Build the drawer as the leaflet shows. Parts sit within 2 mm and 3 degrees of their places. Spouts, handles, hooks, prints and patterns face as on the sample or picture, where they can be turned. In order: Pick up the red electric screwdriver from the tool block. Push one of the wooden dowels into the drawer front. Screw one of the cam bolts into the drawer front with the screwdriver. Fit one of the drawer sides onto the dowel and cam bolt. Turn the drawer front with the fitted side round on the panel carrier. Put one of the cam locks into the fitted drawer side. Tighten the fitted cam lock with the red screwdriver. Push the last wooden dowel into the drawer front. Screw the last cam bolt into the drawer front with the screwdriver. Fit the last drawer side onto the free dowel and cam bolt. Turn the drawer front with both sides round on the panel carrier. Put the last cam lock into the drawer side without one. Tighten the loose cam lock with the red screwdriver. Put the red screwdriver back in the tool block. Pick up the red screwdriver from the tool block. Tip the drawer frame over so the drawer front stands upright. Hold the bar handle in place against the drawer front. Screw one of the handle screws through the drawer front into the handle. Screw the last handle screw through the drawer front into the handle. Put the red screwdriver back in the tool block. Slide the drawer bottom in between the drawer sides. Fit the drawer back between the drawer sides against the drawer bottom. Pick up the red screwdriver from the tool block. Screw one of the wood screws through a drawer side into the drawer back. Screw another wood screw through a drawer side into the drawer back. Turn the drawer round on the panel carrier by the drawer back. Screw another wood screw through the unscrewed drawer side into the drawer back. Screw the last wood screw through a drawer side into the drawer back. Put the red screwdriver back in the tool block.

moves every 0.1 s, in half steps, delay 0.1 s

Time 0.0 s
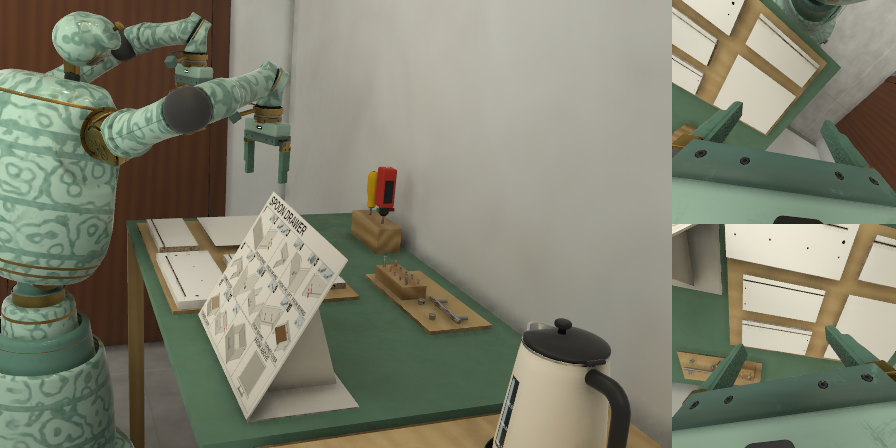C516 R468599674500600500431500572110e433554611 L413578751501600500432500573110e356538793

hold
R498494500e490474501 L498494498
R498480498e474432505 L498480498e493478493
R496462496e465400510 L496464498e488460487
R496450496502500498500e465394514 L494450497502500498500e486452485
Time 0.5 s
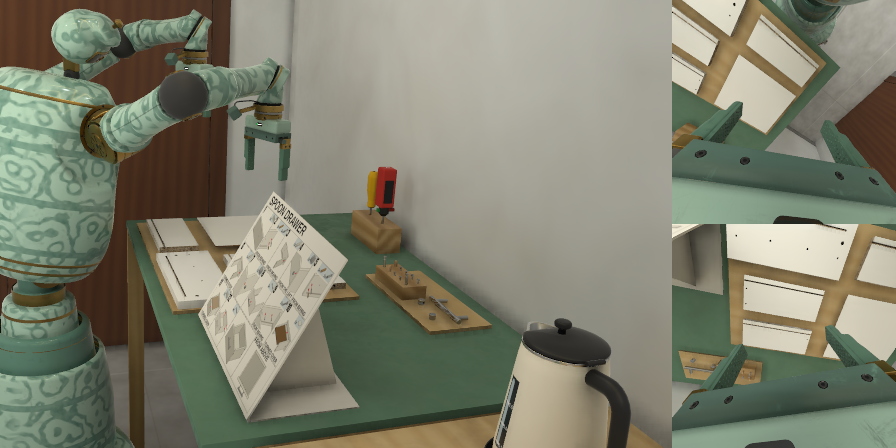C516 R468596674500600500431500572110e431547611 L413575751500600500432500573110e356536792

R498446498e472402515 L496446498e490454485
R500450500e480418514 L500450500e492458487
R500458502e489434511 L502458500e492460487
R500460500e491440509 L500460500e493460489
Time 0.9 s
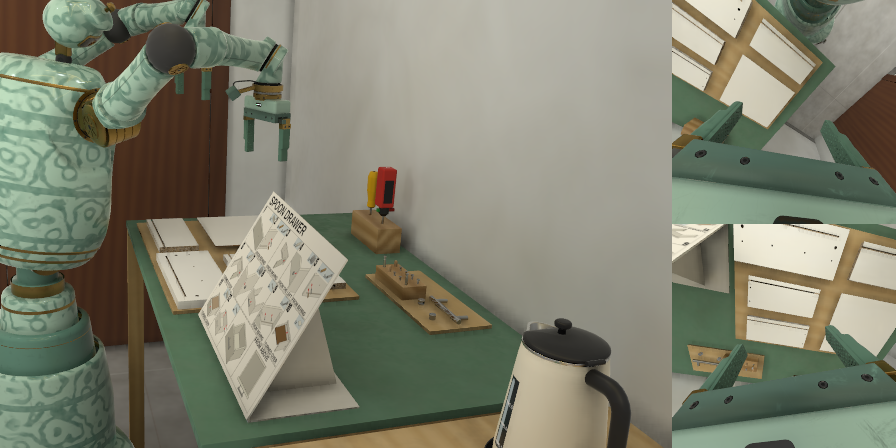C516 R467585674501600501431500572110e425526615 L413564750501600501432500573110e353526789

R500460500e493442509 L500462500e493460489
R500458500500500500500e493442511 L500460502e495462491
R500462500e493442511 L500462502e493460489
R500472502e499448510 L500472502498500500500e495466494
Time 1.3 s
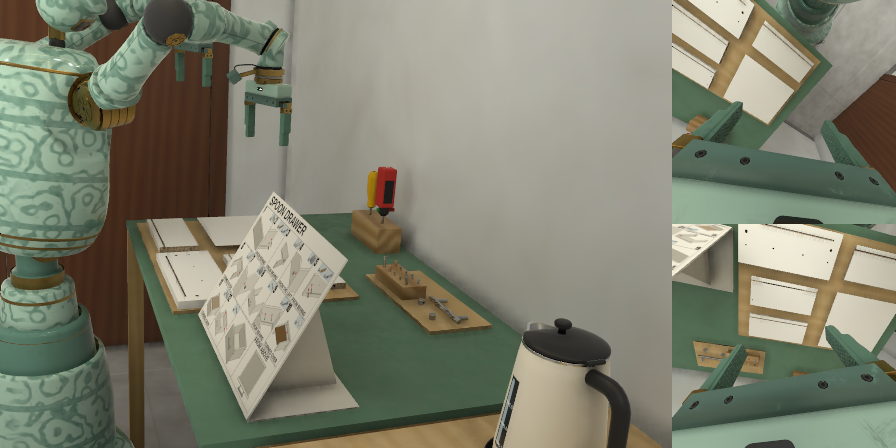C516 R467577674501600501431500572110e423513617 L413556750501600501432500573110e352517786

Re501466508 L500488502e500482498
R502498500
hold
R500498500500500500500
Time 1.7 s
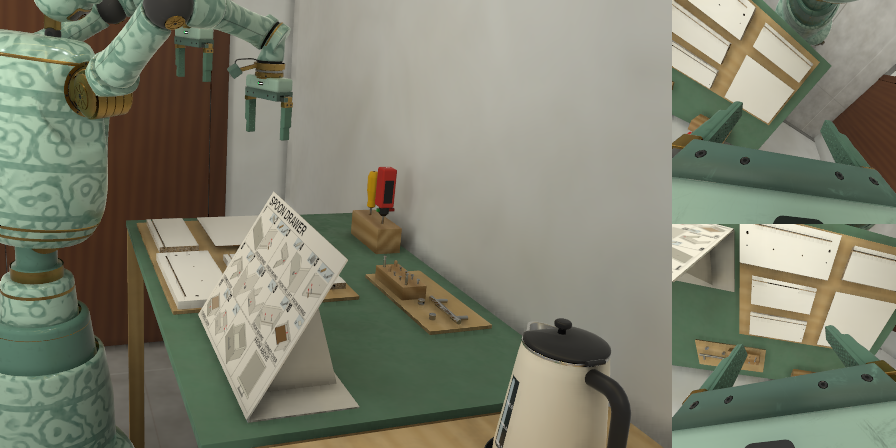C516 R468575674500600501431500573110e423506619 L413554751501600500432501573110e351513786

hold
hold
B501496507
R500498500 B503488519
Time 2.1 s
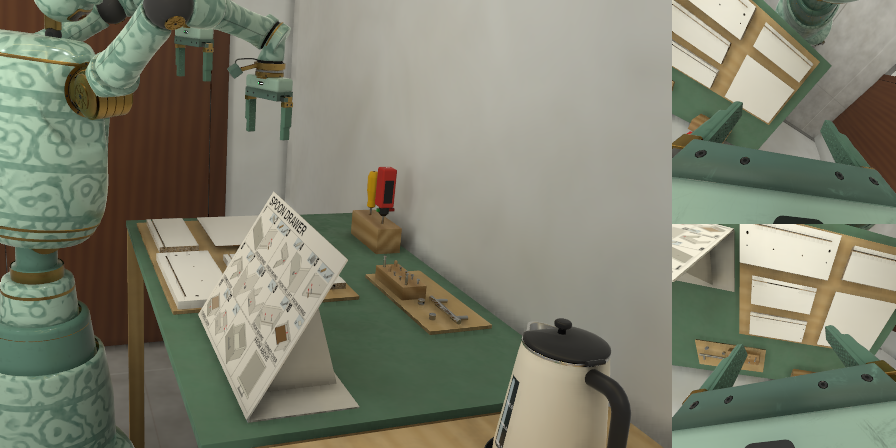C516 R468575674500600500431500572110e423506619 L413554751501600500431501573110e351513786

B505479534
B507471547
L504500498 B509465558
B510460566
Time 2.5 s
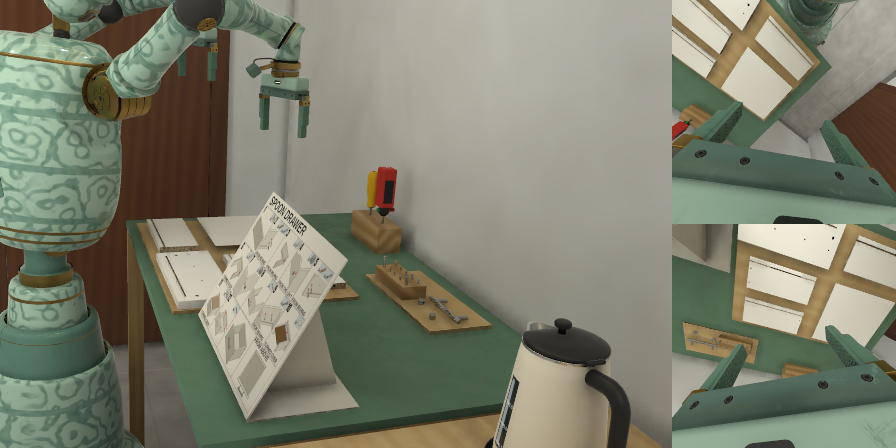C516 R480574687500600501422500562110e443506626 L415554756501600500422501563110e349513782

B511457571
B512455574
B512456572
B511459567
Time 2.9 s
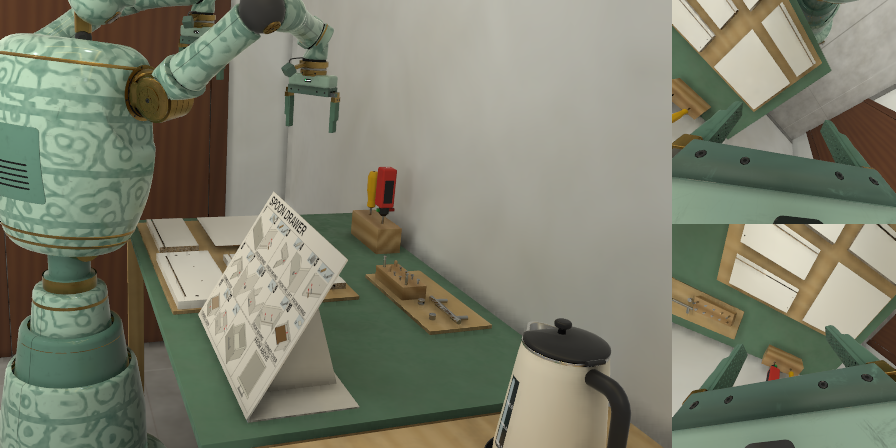C516 R493574707500600501411500546110e465506638 L417554762501600500412501547110e347513777

B510464559
B508470549
B506478537
B503487522
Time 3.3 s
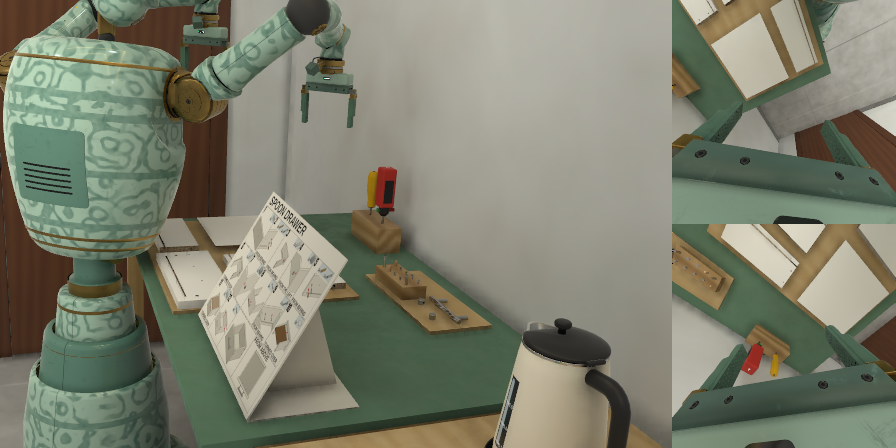C516 R502575728500600500405500531110e487506656 L418554769501600500405501532110e346513771

hold
hold
hold
hold
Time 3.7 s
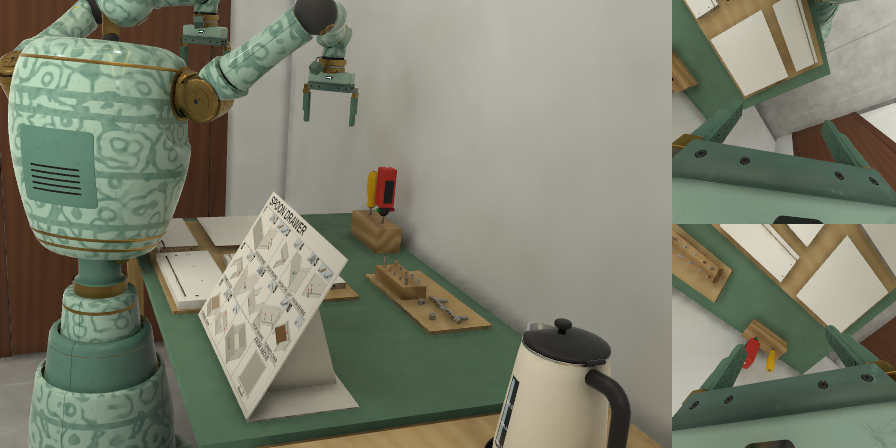C516 R503574730500600501404500529110e491506660 L417554770501600500404501529110e346513770

hold
R517510505500492500500
R536522513500484500500
R555534519500478500500
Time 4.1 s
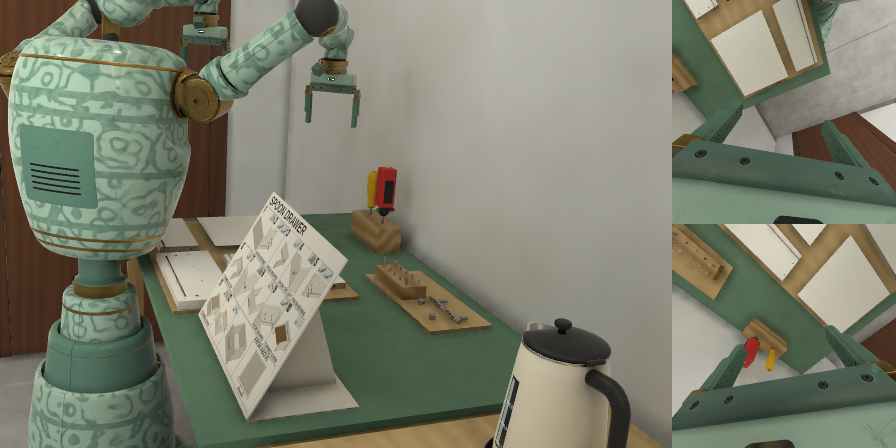C516 R507577732500600501403500523110e494509662 L417554770501600500404501529110e346513770

R570542525500472500500
R581550530500466500500
R587554531500462500460
R590554530501462498460
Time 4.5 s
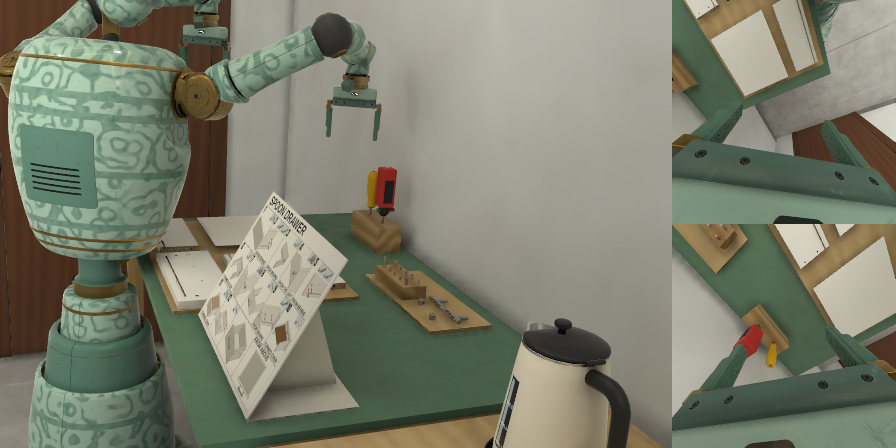C516 R521585737499600500400499503109e501517667 L417554770501600500404501529110e346513770

R590554530501464498473
R580548528501468498500
R566540524501472498500
R550528519502478496500
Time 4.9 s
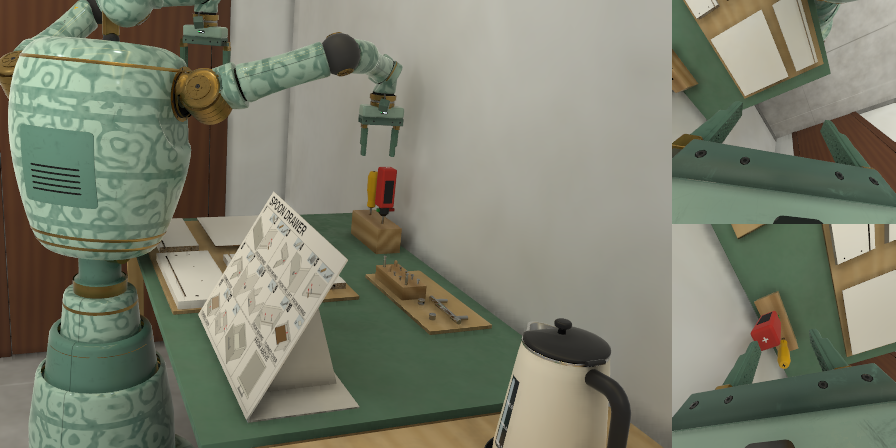C516 R539596743499600499403499478068e506528679 L417554770501600500404501529110e346513770

R536520513501484498500
R518510508
hold
hold
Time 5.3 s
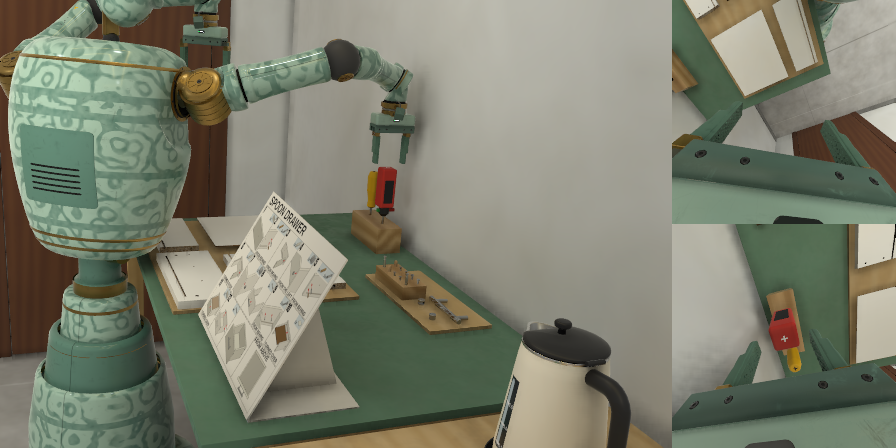C516 R545601746499600499405499468068e506531687 L417554770501600500404501529110e346513770

hold
hold
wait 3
R498496499
hold
